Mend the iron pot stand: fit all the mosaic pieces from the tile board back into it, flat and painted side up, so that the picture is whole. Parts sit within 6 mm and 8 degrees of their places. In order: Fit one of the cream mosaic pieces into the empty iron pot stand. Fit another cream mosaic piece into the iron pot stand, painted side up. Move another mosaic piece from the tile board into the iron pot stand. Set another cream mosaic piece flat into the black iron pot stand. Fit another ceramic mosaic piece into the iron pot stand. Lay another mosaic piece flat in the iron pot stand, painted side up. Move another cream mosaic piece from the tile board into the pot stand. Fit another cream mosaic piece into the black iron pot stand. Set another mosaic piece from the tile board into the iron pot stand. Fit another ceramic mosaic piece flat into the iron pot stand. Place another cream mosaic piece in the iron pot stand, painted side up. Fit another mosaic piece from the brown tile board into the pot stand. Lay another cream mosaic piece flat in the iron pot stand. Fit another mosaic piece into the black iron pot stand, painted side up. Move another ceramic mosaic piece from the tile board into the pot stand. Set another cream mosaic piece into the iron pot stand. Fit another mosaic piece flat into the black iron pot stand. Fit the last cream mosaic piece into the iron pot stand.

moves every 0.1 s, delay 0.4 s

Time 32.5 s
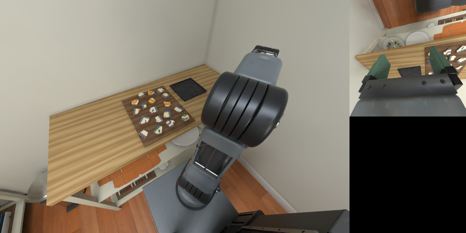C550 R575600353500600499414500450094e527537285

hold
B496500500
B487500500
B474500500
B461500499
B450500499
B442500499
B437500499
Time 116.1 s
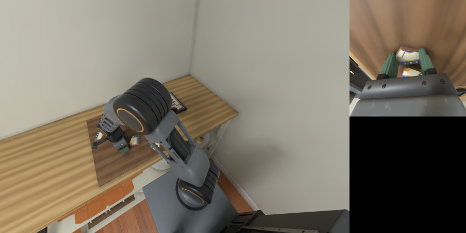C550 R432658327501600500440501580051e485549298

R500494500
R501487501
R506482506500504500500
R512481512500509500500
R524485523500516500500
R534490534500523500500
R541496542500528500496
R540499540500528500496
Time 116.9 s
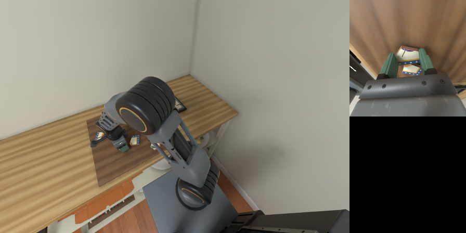C550 R433654328501600500442501581051e488548297

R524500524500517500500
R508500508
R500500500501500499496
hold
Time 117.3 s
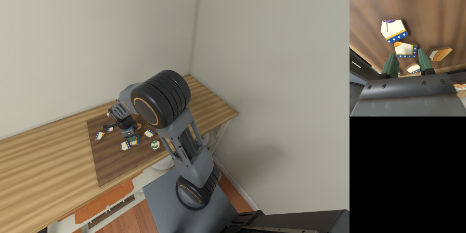C550 R446649341500600499469501595047e495545300

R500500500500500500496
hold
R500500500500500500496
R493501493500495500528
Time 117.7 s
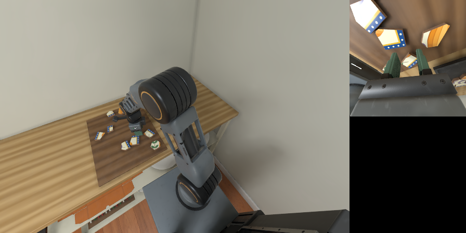C550 R452649347501600499484501599039e498545302

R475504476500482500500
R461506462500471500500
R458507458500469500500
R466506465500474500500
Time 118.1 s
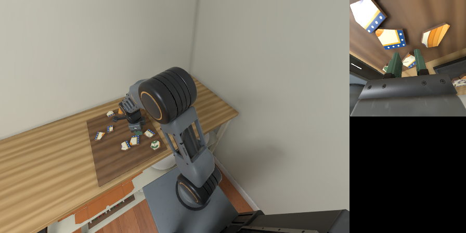C550 R452649347501600499484501599032e498545301

R481504481500486501500
R494501494
hold
hold
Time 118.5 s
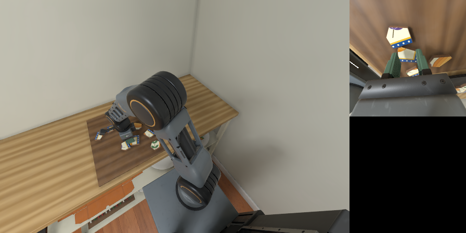C550 R439652334501600500452501587043e491546298

hold
hold
R501508501500500499497
R501516501
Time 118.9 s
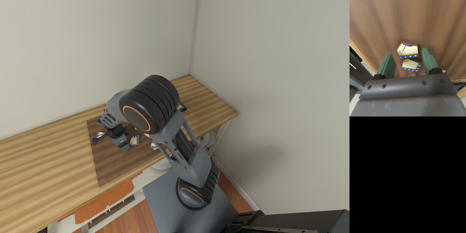C550 R434652329500600500441500581063e489547297

R500516501
R500509500
R500504500500500500496
R500502500
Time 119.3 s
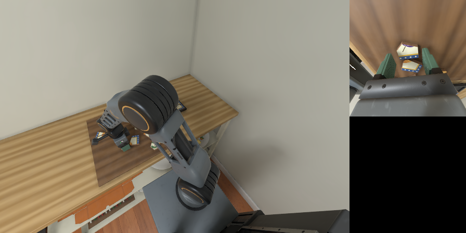C550 R434656329501600500441501581063e487548298

R500501500500500501496
hold
R500500500500500500496
hold
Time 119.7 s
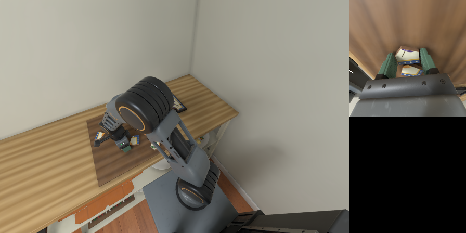C550 R434658329501600500441501581056e486549299

R500499500
R500494500
R501487501500501500496
R505482505500504500500
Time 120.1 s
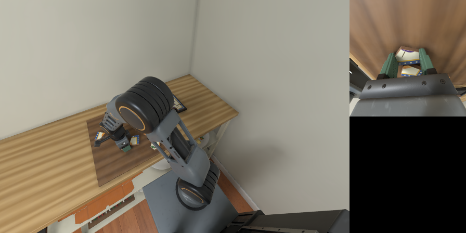C550 R434659329501600500441501581051e486549299

R512481512500508500500
R523485523500516500500
R533490533500524500500
R540495540500528500500
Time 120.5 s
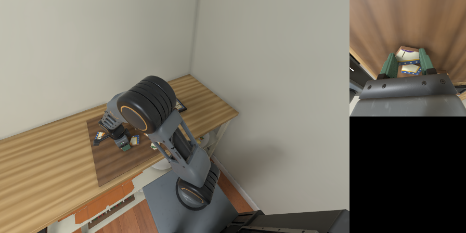C550 R435655329501600500442501582051e487548298

R543499542500530500500
R543500543500531499500
R543500543501531499500
R544500544501530499500
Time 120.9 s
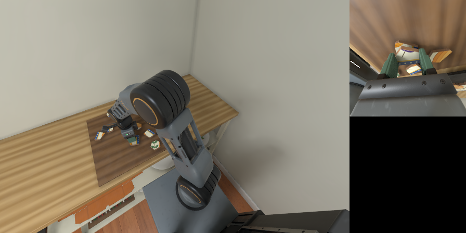C550 R445649340500600499466501594051e494545299

R544500543501530500500
R544500543500531500500
R543500543500531499500
R543501544500531499500
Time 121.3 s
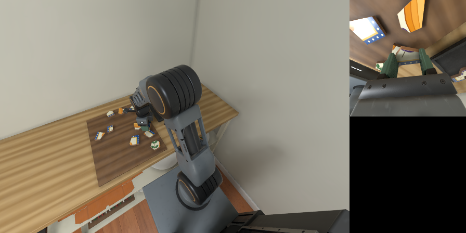C550 R464649358500600499510501599051e501545305

R543503543501530499500
R539505539501528500500
R533507533501524500500
R524508524500517499500
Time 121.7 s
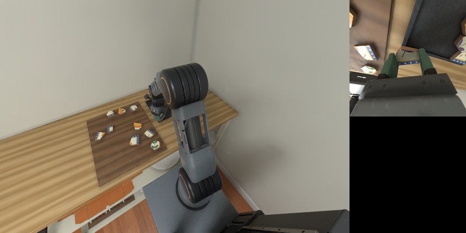C550 R482649376500600499552501585051e506547313

R515506515500510499500
R506503507
R502501502501502500500
R500500500
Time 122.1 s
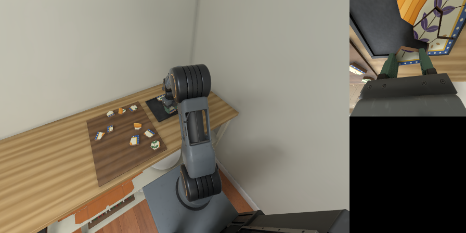C550 R497652391500600499581501559051e512552323

R500500500500500500500
hold
R500504500
R500507500
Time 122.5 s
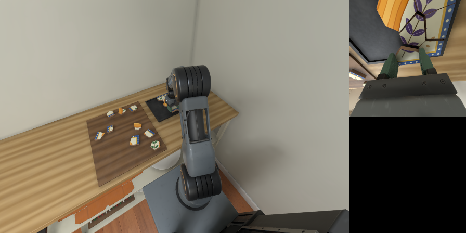C550 R500653394500600500584500554051e513555326

R499507500
R499504501
R499503501
R500504501
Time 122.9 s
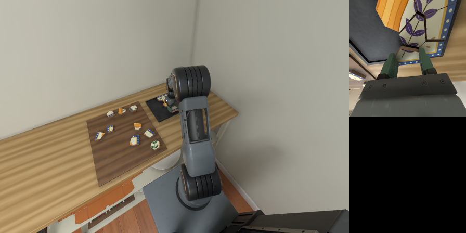C550 R500654394500600500584500554051e513555327

R501503500
R502501500500500501510
R502500500500500501507
hold
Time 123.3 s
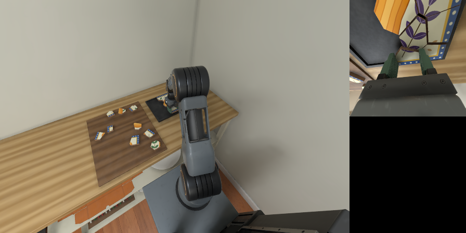C550 R500656394500600499584500554051e512556328

hold
hold
hold
hold
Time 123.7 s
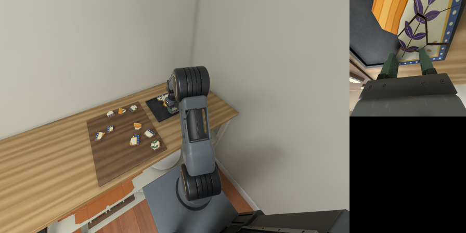C550 R500656394500600500584501554053e513556328

hold
R500494500
R500488499500500500505
R498486494500496500500
R495489486500490500500
R489491474500481500500
R485494463500473500500
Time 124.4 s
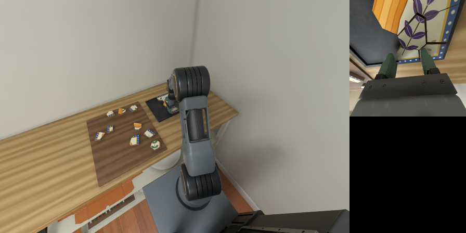C550 R500655394500600500584501554058e513556327

R482497455500467500500
R482500453500465500500
R481500451500465500500
R481500451499465500500
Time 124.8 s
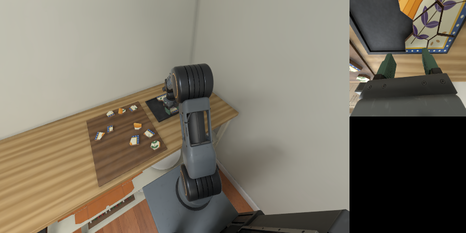C550 R496650384500600500567500574062e512549318

R481500451499464500500
R481500451500464500500
R480500451500464500500
R481501452499465500500
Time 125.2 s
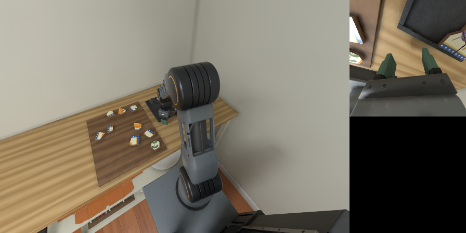C550 R488650364500600500522500597062e511543306

R483504456499468500500
R485505462499473500500
R489505473499481500500
R493504484500488500500
